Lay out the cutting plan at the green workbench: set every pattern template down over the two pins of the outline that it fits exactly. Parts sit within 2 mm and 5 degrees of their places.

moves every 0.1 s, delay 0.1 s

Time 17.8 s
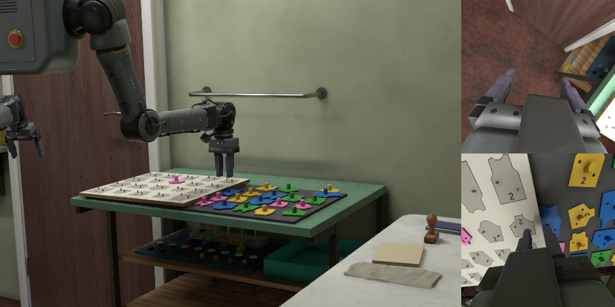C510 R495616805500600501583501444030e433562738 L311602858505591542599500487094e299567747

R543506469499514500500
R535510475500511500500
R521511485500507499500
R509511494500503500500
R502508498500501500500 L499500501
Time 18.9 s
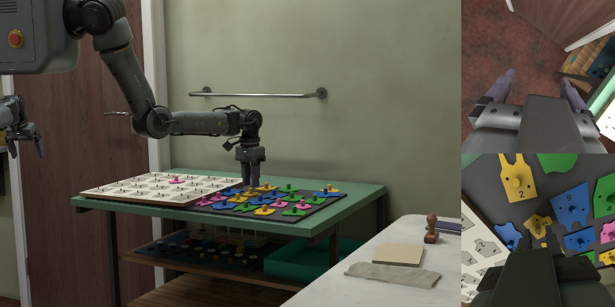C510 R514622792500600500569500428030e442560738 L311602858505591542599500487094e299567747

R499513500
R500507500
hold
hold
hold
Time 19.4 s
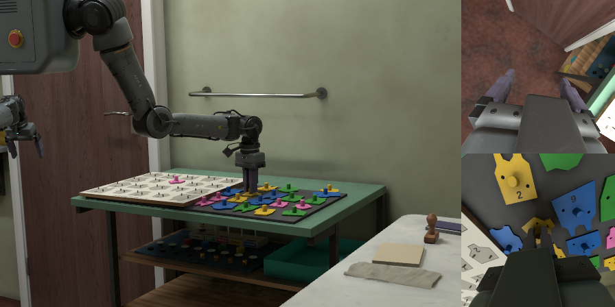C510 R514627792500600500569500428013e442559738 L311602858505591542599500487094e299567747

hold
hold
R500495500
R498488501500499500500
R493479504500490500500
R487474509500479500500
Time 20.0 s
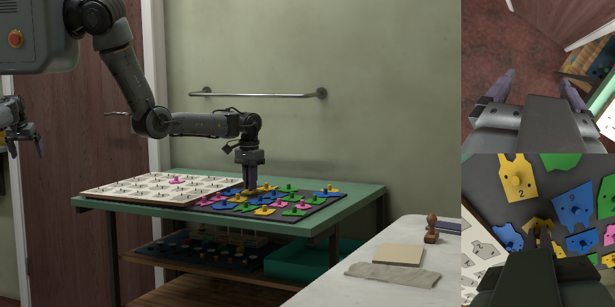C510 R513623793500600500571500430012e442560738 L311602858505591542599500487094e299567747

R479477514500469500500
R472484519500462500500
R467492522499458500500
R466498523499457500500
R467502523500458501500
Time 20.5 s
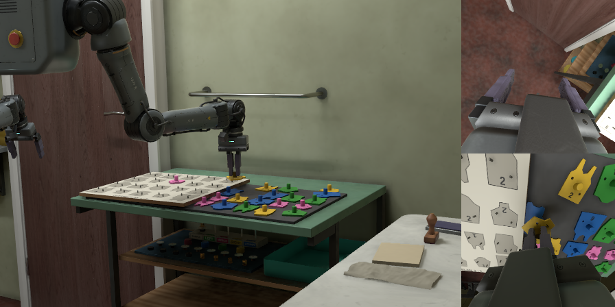C510 R499614802501600500599499489012e436562737 L311602858505591542599500487094e299567747

R468504522500459501500
R472507519500464500500
R479510514500471500500
R488511508500483500500
R495509503501494500500
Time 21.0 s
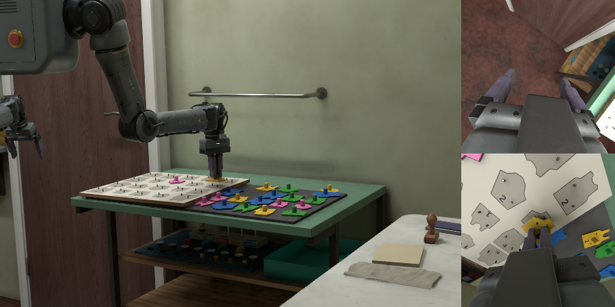C510 R484618811500600500585500552012e432562739 L311602858505591542599500487094e299567747

hold
R500502500500500501500
hold
R500499501500500500500
hold
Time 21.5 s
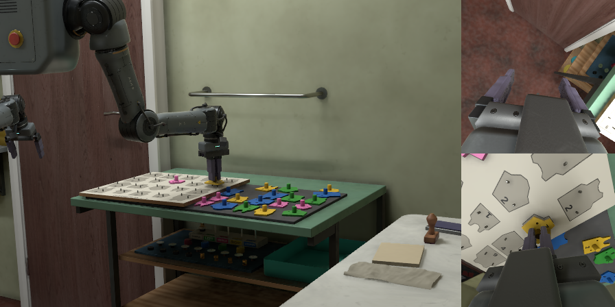C510 R484620812500600500584500555012e432562739 L311602858505591542599500487094e299567747

hold
R500501500
R500502501
R500504500
R500505500
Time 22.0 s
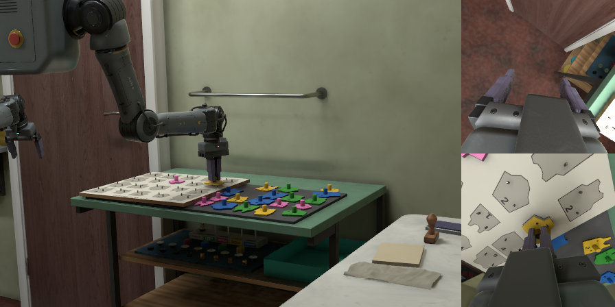C510 R483620812500600500584500555012e432562739 L311602858505591542599500487094e299567747

R501506500
R501505500
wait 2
R500500500
hold
R500500500500500500518
hold
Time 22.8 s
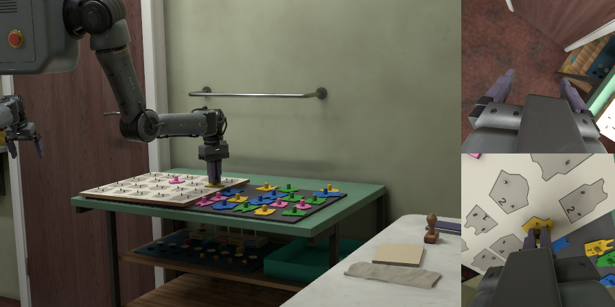C510 R483622812500600500584500555012e433562739 L311602858505591542599500487094e299567747

hold
hold
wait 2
R500499500
R500495498
R500490494500503500500
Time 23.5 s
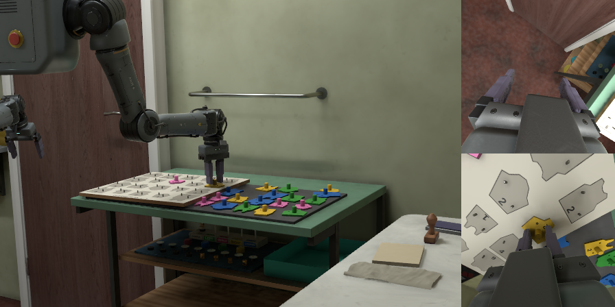C510 R484622812500600500584500555030e432562739 L311602858505591542599500487094e299567747

R502487483500514500500
R503487472500527500500
R504492463500534500500
R504497459500537500500
R504501458500537500500
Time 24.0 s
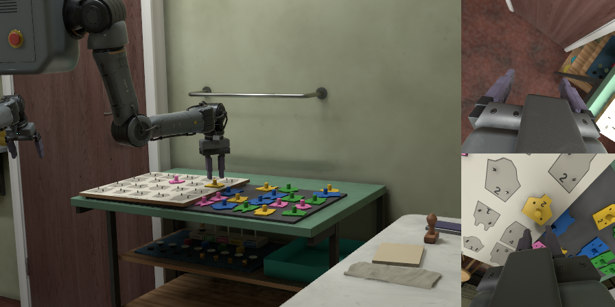C510 R485616800500600501597500523030e426565732 L311602858505591542599500487094e299567747

R505503460500536500500
R504508466499532500500
R503511474499526500500
R502511484500516500500
R501509494500506500500 L500500500
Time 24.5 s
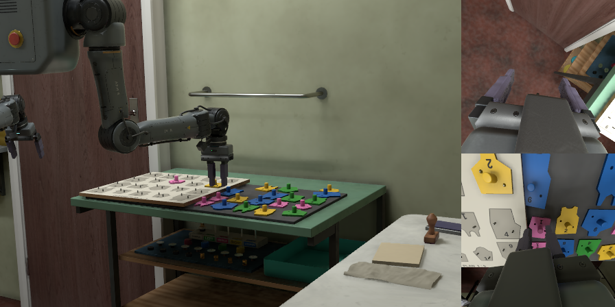C510 R488619781500600500592500461030e420567721 L311602858505591542599500487094e299567747

R500506499
R500502500500500500500
R500500500
hold
R500501500
R500507500
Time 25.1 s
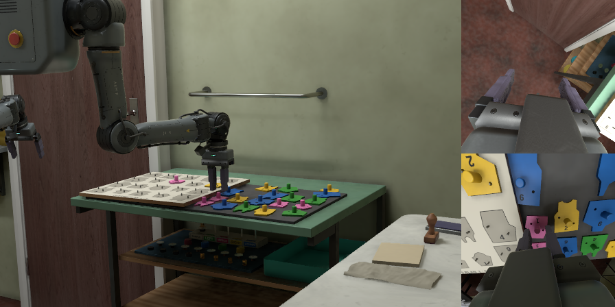C510 R488622779500600500590500456030e419567720 L311602858505591542599500487094e299567747

R499514499500500500470
R499513500
R500507500
R501502500
hold
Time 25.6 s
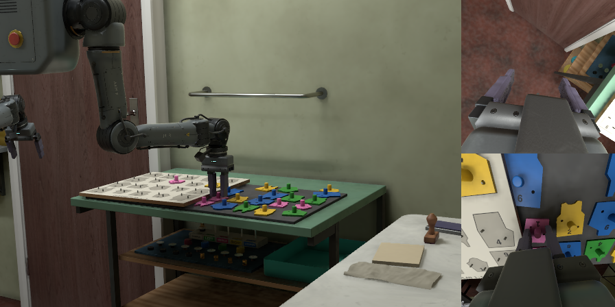C510 R488627779500600500590500456030e419567720 L311602858505591542599500487094e299567747

hold
hold
hold
hold
R501496500
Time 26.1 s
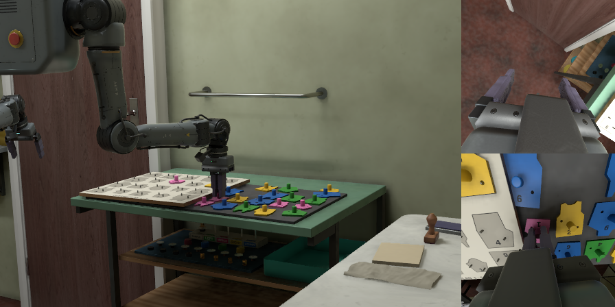C510 R488627779500600500590500456012e419567720 L311602858505591542599500487094e299567747

R502492499
R501486500
R496482501
R481477507500499500500
R465476512499498500500
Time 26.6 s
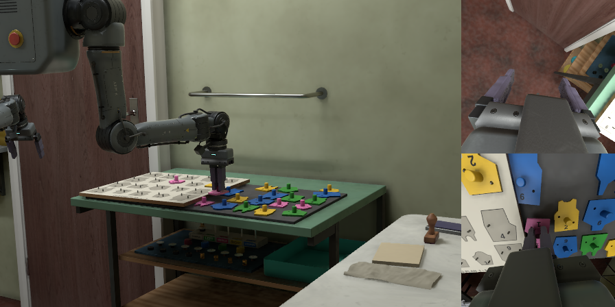C510 R487620779500600500590500456012e418567720 L311602858505591542599500487094e299567747

R451484516499497500500
R444494519500497501500
R442499520500497501500
R442500521500497501500
R442501520500497501500
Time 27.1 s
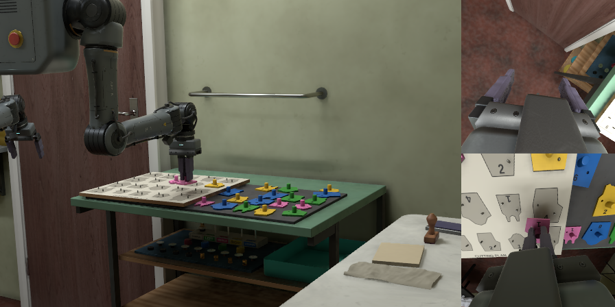C510 R458614788501600499592499461012e412567712 L311602858505591542599500487094e299567747

R441501520500497501500
R442500521501497500500
R442500521501497500500
R442501521500496501500
R444502521500497501500
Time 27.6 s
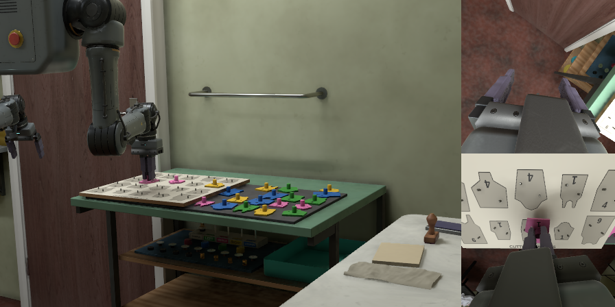C510 R426614798501600500594499466012e414567709 L311602858505591542599500487094e299567747

R452507518500498501500
R463511513500498500500
R477513508500498500500
R490512504
R497508501
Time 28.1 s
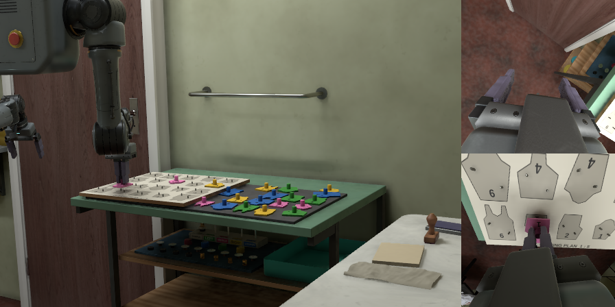C510 R406619805501600499595499470012e415567715 L311602858505591542599500487094e299567747

hold
R501500500
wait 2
R500501500
R500502501
R500504501
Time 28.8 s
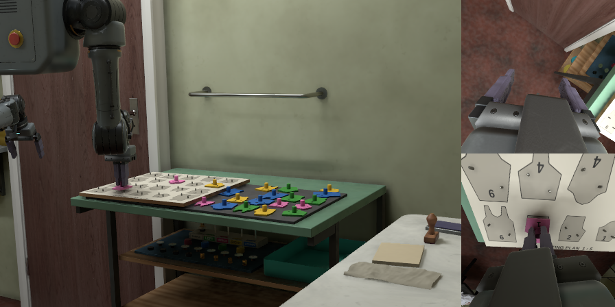C510 R405621805500600500595500470012e414567715 L311602858505591542599500487094e299567747

R500505500
R500505500
R501505500
R500503500
R500501500
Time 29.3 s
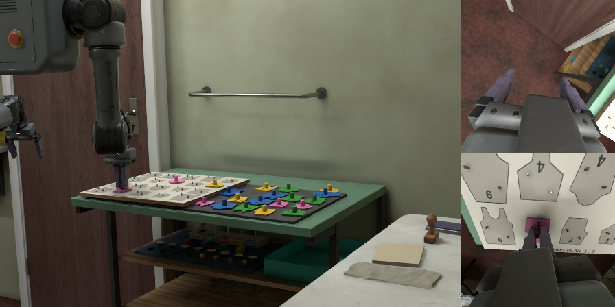C510 R406623806500600500595500470012e414567716 L311602858505591542599500487094e299567747

hold
hold
R500500500500500500518
hold
hold
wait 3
